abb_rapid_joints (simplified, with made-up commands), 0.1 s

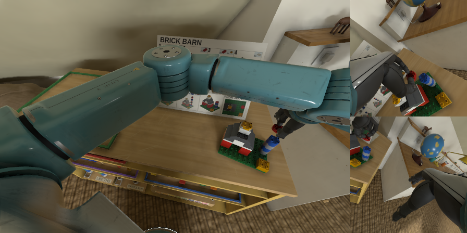R joints 18 82 27 138 77 -87 44, 455 -355 198, 0 0 -100, 100 0 0, 96, tips 15 -12 123, 21 106 124, 4 106 125. L joints 108 -5 -85 81 51 -95 88, 588 -93 133, 0 1 -100, -100 -9 0, 8, tips 18 -31 107, 18 -62 109, 6 -45 63. Torso joints 112. Base. Head 32 49. Camera 229 41 458, 56 35 -76, 53 -85 0
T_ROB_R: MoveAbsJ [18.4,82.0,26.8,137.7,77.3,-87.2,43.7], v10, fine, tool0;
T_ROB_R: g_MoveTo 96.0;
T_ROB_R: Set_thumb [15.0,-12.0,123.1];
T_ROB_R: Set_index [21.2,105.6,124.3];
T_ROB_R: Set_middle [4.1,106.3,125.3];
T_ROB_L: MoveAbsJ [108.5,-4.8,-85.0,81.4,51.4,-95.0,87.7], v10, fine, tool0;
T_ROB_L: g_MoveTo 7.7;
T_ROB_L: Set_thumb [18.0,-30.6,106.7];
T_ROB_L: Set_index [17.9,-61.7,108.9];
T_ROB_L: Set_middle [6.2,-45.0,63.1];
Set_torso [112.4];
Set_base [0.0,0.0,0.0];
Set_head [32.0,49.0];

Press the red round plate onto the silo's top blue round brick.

T_ROB_R: MoveAbsJ [18.4,81.8,26.8,137.7,77.2,-87.2,43.6], v10, fine, tool0;
T_ROB_L: MoveAbsJ [106.5,-7.6,-87.8,77.8,49.8,-92.0,89.3], v200, fine, tool0;
T_ROB_L: g_MoveTo 0.0;
T_ROB_L: Set_thumb [17.9,-36.1,103.3];
T_ROB_L: Set_index [19.7,-52.7,103.9];
T_ROB_L: Set_middle [6.2,-44.7,63.7];
Set_base [0.0,0.1,0.0];
